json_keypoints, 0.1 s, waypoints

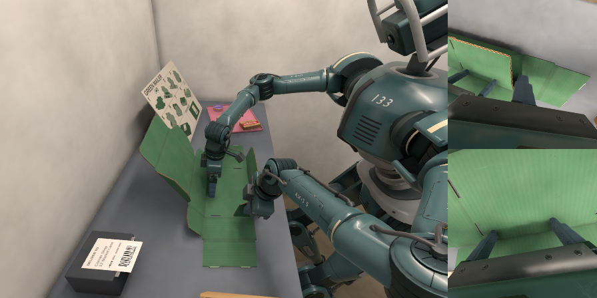R 531 -41 16, 8 -1 -100, -1 100 -1, 110. L 422 130 68, 26 -27 -93, 7 96 -26, 0. Base. Camera 505 595 615, -2 -81 -58, -100 1 2
{"right": {"points": [521.2, -39.4, 135.6, 531.3, -105.7, 16.8, 530.5, 24.0, 15.2]}, "left": {"points": [391.3, 162.4, 179.5, 422.9, 139.7, 65.5, 421.5, 120.4, 70.8]}, "base": [0.0, 0.0, 0.000]}

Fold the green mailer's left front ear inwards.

{"right": {"points": [518.1, -36.0, 122.5, 527.4, -107.7, 6.7, 524.7, 22.1, -0.8]}, "left": {"points": [374.8, 117.1, 180.1, 406.2, 89.3, 67.2, 404.6, 70.3, 73.2]}, "base": [-0.1, 0.0, 0.000]}
